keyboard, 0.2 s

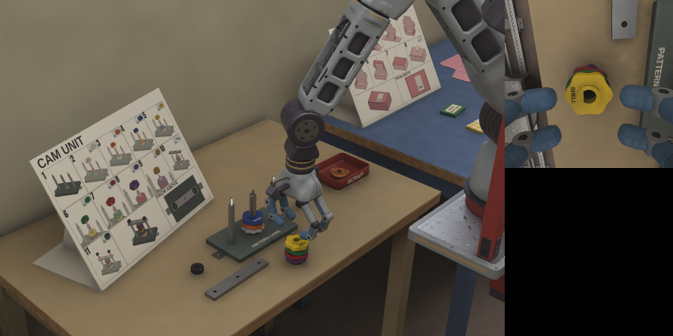R 101 884 1305, 0 100 0, -71 0 70, 48, tips 18 -32 130, 18 32 131, -18 32 131, -18 -32 131. Base. Camera 1746, 0 49 87, 100 -1 0

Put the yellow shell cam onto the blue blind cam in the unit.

> a1 f19 x1
